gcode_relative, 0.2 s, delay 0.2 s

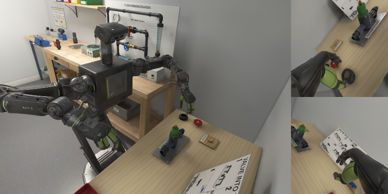R 405 -322 221, 31 14 -94, 86 38 34, 30, tips 15 24 124, 24 69 125, 7 70 125, -10 40 66, -21 39 60. L 422 304 81, 0 0 -100, -93 37 0, 62, tips 15 -8 125, 24 -85 126, 6 -85 126, -10 -40 66, -22 -39 60. Base. Camera 773 -592 713, -52 68 -51, 77 64 5

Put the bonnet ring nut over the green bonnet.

T1 G91 G1 X0.5 Y-0.2 Z-0.2 A0.0 B0.0 C0.0 S30.0
T2 G91 G1 X0.0 Y0.4 Z-0.6 A0.0 B0.0 C0.0 S61.6
